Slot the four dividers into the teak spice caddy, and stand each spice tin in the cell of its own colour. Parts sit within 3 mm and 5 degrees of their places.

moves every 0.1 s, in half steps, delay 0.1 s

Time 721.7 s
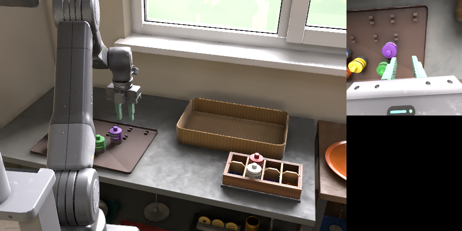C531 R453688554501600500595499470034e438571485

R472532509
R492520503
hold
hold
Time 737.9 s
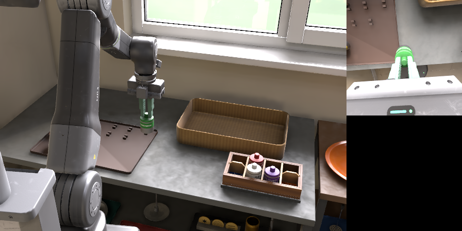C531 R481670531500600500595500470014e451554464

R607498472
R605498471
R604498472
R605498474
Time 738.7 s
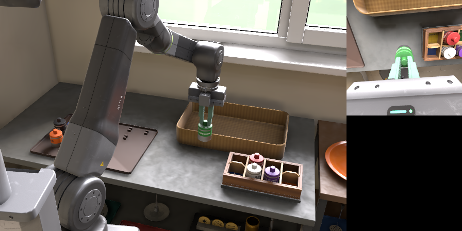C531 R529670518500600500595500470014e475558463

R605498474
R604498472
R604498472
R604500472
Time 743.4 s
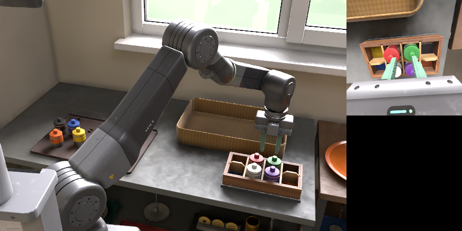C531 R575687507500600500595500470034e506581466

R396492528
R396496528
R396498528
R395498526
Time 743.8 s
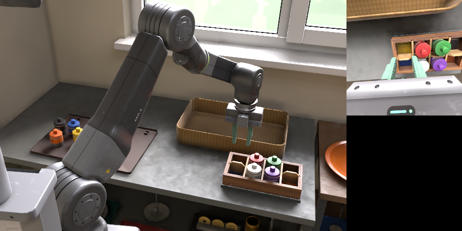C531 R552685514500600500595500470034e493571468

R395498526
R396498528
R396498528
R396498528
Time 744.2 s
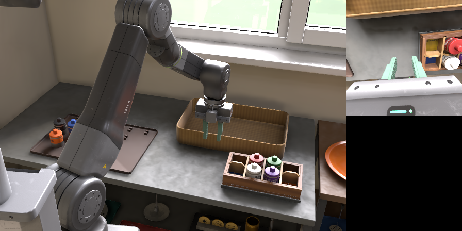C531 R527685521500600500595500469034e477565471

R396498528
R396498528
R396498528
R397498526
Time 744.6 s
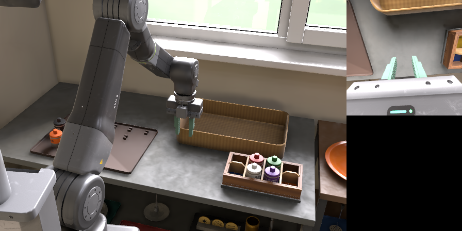C531 R507685527500600500595500469034e468563472

R397498526
R396500528
R396500528
R397498526
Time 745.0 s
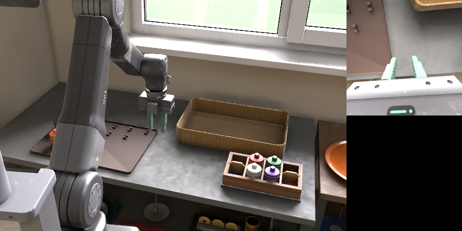C531 R484685534500600500595500470034e455561474

R397498526
R397498529
R397500529
R399500528
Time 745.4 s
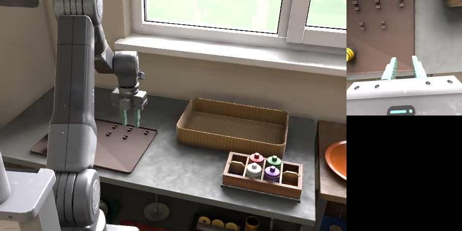C531 R458685542500600500595500469034e440563477

R399498528
R397500526
R397504526
R399508528
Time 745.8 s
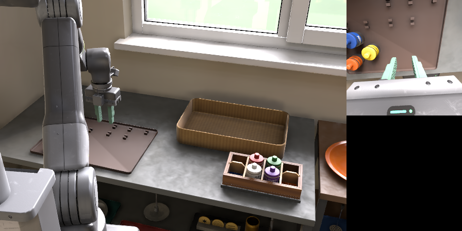C531 R438685547500600500595500470034e432565478

R406516526
R416524522
R442530514
R472532506
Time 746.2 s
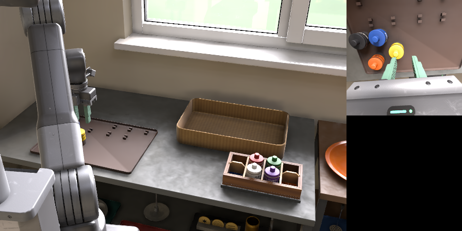C531 R417689554500600500595500469034e420571482

R493520502
hold
hold
hold
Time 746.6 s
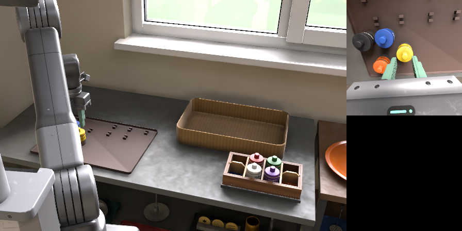C531 R413694555500600500595500470034e418574485

hold
R504498498
R506498497
hold
hold
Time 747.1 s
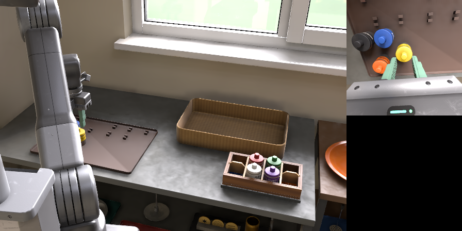C531 R413694555500600500595500470034e418574485

hold
R501510501
R501522501
R501526501
R501522499
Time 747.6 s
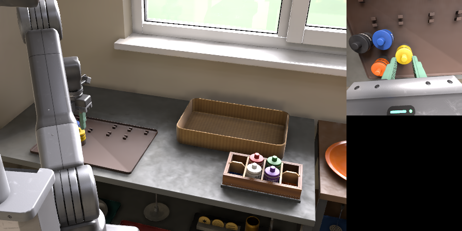C531 R413697555500600500595500470034e418576486

R501514499
hold
hold
R501496496500500500466
hold
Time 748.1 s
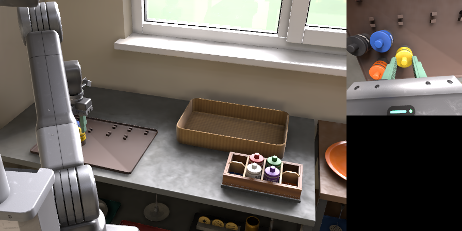C531 R413700555500600500595500470034e417578488

R501498499
hold
hold
hold
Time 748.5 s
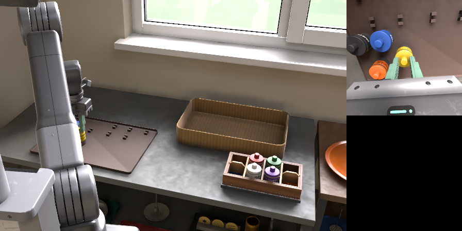C531 R413700555500600500595500470015e417577488

hold
hold
R501480499
R501458499
R500432497
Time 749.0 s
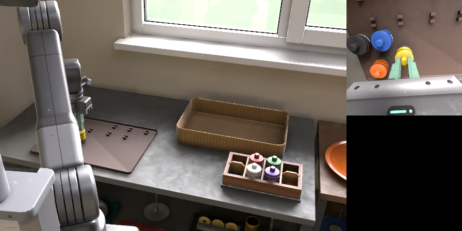C531 R413697555500600500595500470014e418577487

R504414496
R518404493
R539410488
R567434481
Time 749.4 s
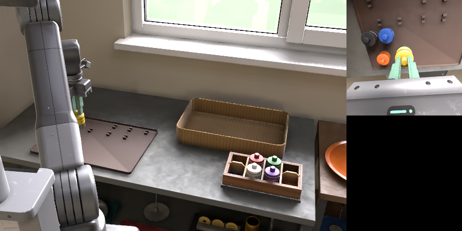C531 R417676554500600500595500470014e423565477

R590460472
R601478469
R604488469
R604496469
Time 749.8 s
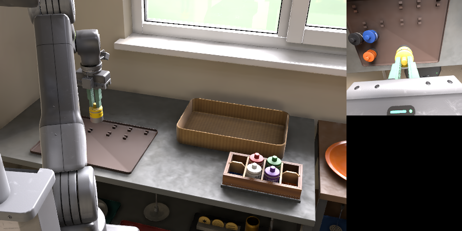C531 R438670548500600500595500470014e433559471

R604498469
R603498471
R603498468
R603498468
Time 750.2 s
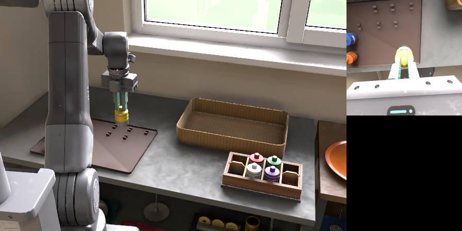C531 R459671542500600500595500470014e441557469

R603498468
R603498471
R601498469
R601498469
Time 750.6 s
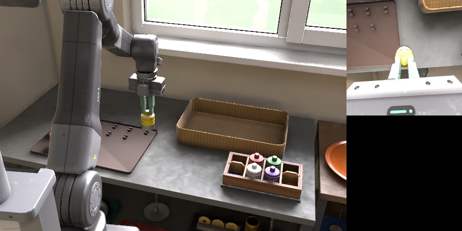C531 R484670534500600500595500470014e454556466

R601500469
R601500469
R601498469
R601496469
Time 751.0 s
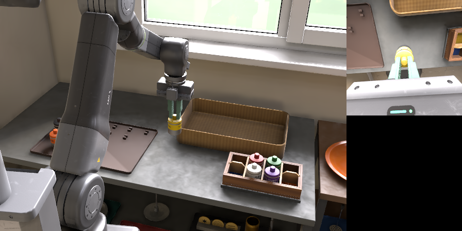C531 R504671528500600500595500470014e463557466

R603498468
R601498469
R601498469
R601502469
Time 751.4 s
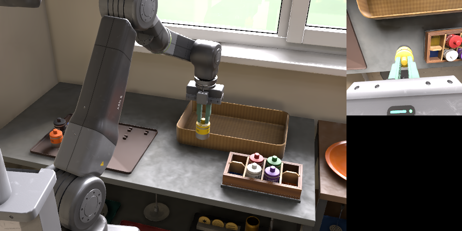C531 R527670522500600500595500470014e474559465

R600506471
R594512471
R586518474
R556526482
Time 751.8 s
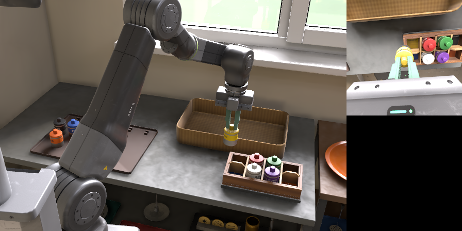C531 R550673515499600500595500470014e487565465

R527528489
R507518496
hold
hold
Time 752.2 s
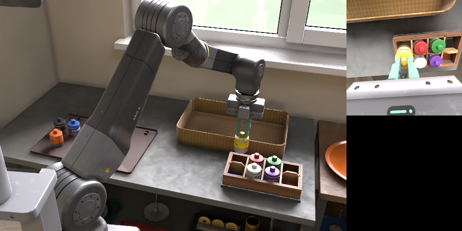C531 R556678513500600500595500470014e493570466

hold
hold
hold
R494496500
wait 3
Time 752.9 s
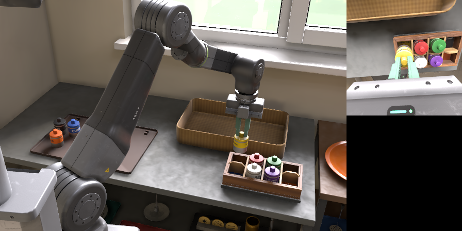C531 R555678514500600500595500470014e493569466

R497510497
R499522499
R499532499
R499538499
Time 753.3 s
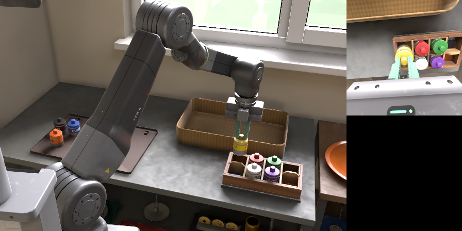C531 R555681514500600500595500470014e493571467

R497538497
R499532499
R499530499
R499530499
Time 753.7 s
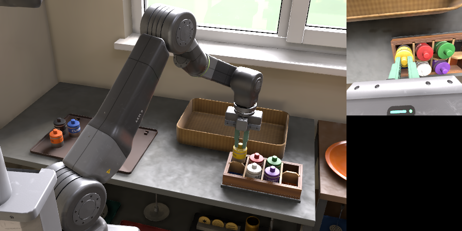C531 R555690514500600500595500470014e496574469

R499528499
R497524497
hold
R499500499
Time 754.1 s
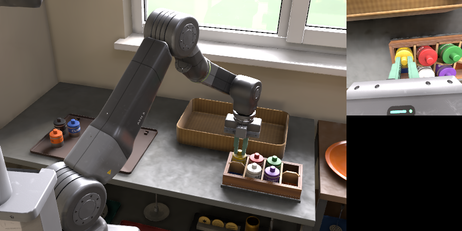C531 R555696514500600500595500470014e497578471

hold
hold
R499500499500500500520
hold
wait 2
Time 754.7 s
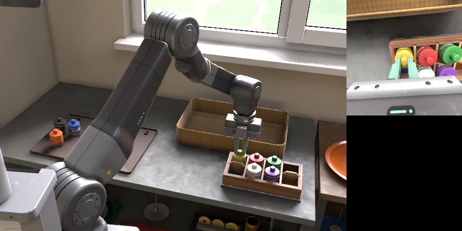C531 R555696514500600500595500470029e498578471

hold
hold
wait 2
R497480497
R492462500
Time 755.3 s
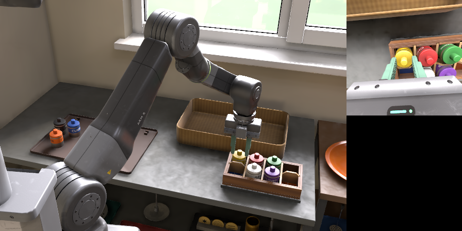C531 R555696513500600500595500470034e498578471

R466452509
R437456520
R414468529
R405484533
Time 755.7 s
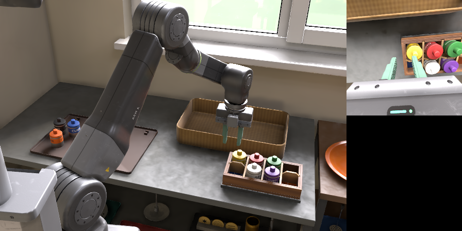C531 R543686518500600500595500470034e488570470

R402492533
R402496533
R400498535
R400498535
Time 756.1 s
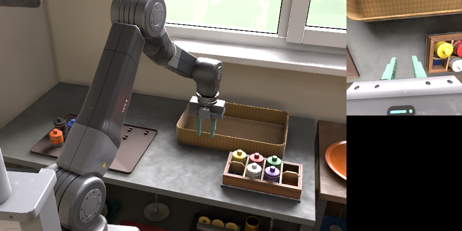C531 R524685525500600500595500469034e479567472

R400498532
R400498532
R402498533
R402498536
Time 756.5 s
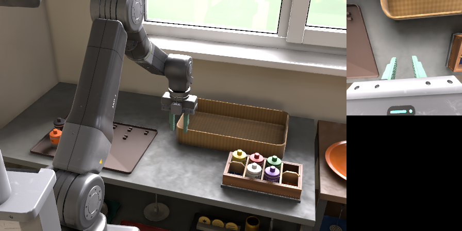C531 R502685533500600500595500469034e467564475

R400498535
R402498533
R403500532
R402500533
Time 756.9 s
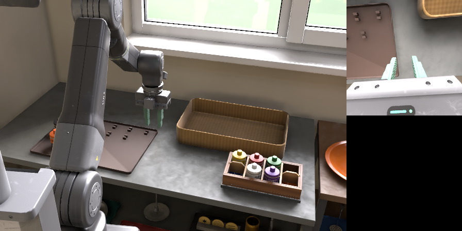C531 R481685541500600500595500470034e455564477

R402498533
R402498533
R402498533
R403498535
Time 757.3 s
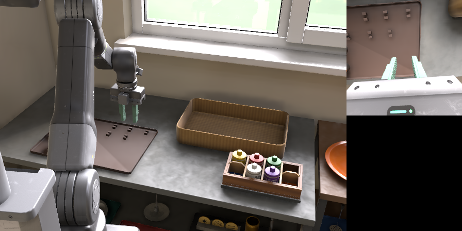C531 R459685549500600500595500469034e444566480

R403500532
R403498532
R403498535
R403502535
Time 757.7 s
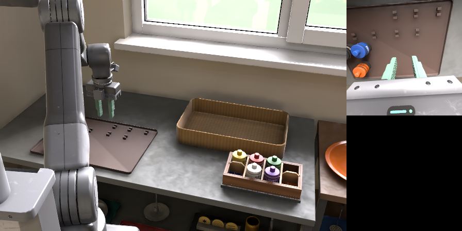C531 R437685557500600500595500469034e433569483

R403504535
R405508533
R410516530
R420524526
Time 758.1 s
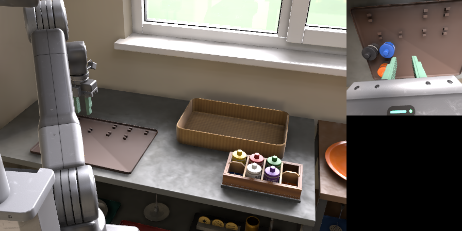C531 R413688566500600500595500469034e419578489

R448530517
R476532508
R493518502
hold
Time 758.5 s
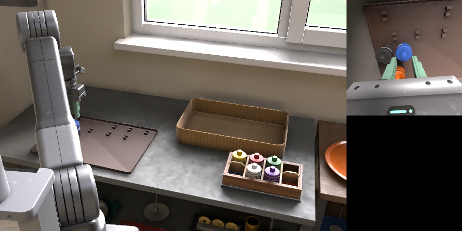C531 R405694569500600500595500469034e414584492

R501498499
hold
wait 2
R506498497
hold
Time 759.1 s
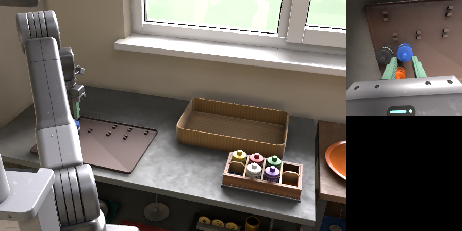C531 R405694569500600500595500470034e414584492

R504498498
hold
hold
R501510499
R500522500
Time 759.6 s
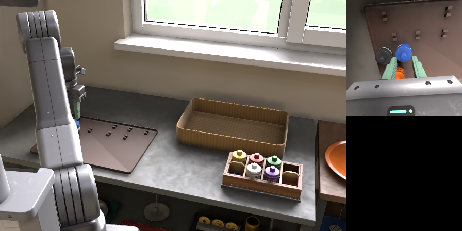C531 R406695569500600500595500470034e414585492

R500526500
R501520499
R501512499
hold
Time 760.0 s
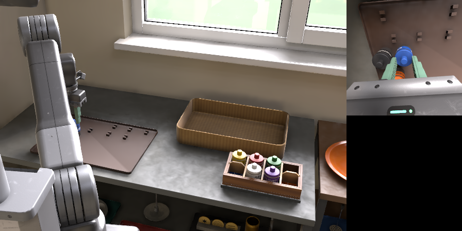C531 R406700569500600500595500470034e414587494

hold
R503498497500500500466
hold
R501498499
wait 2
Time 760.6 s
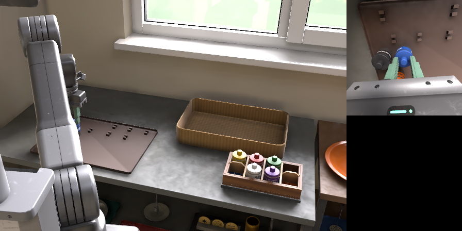C531 R406700570500600500595500470016e414588494

hold
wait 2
R501478499
R501456499
R503430497
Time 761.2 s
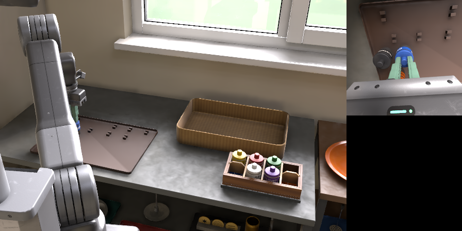C531 R406697570500600500595500470014e414587494

R504412496
R518404490
R538410481
R564434467
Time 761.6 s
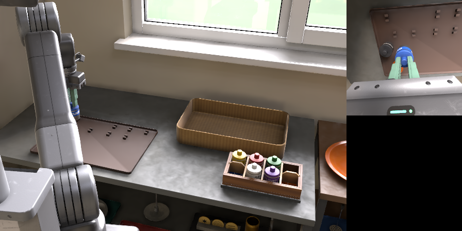C531 R410676568500600500595500470014e418575485

R585460457500500500500
R597480454
R598488455
R598494452
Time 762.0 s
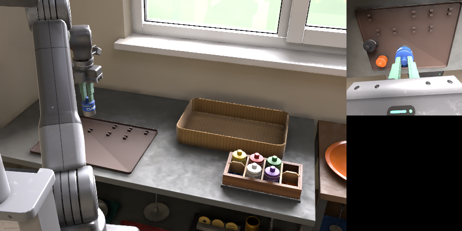C531 R430671558500600500595500470014e429565478

R598498452
R598498452
R598498452
R598498452
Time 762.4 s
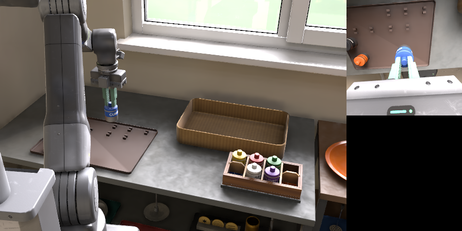C531 R448670549500600500595500470014e437560473

R598498452
R598498452
R598498452
R597498454
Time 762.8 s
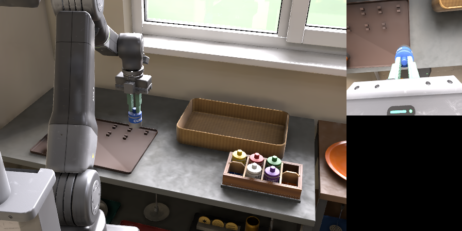C531 R473670537500600500595500470014e449556467

R597498454
R597498454
R596498451
R596498451
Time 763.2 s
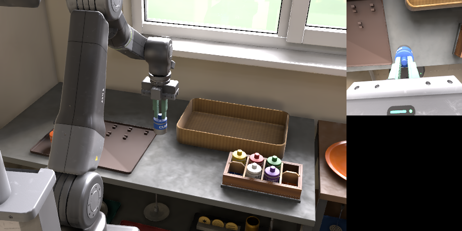C531 R495670527500600500595500470014e459554463

R597498454
R597498454
R595498453
R595498453
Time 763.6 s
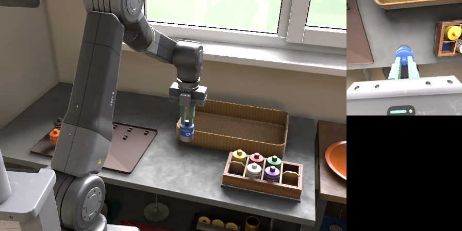C531 R514670518499600500595501470014e467555461

R597500454
R597502454
R594506454
R590512455
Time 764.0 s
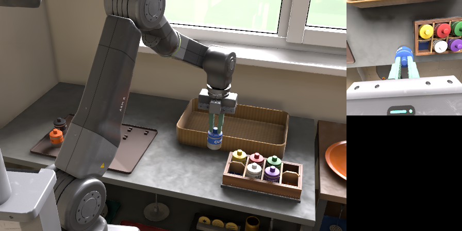C531 R536671508499600500595501470014e478557458

R581518459
R555526472
R525530485
R507518496
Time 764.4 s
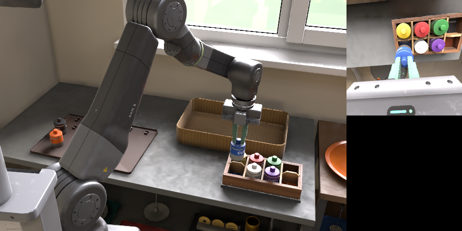C531 R551676500499600500595500470014e489562458

hold
hold
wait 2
R496496499
R493496499
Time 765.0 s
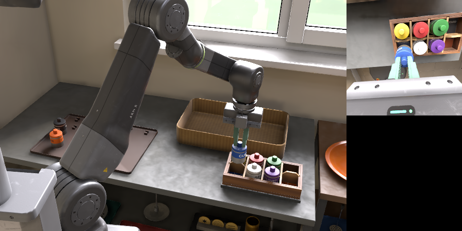C531 R551678500500600500595500470014e490563458

hold
hold
hold
R500510497
R500524497
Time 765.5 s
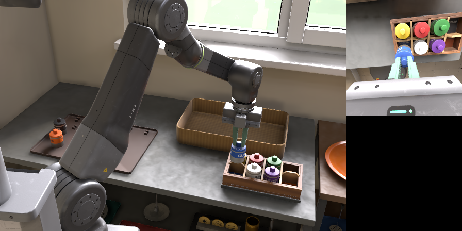C531 R551678500500600500595500470014e490563458

R500534497
R499538499
R497536497
R497532497
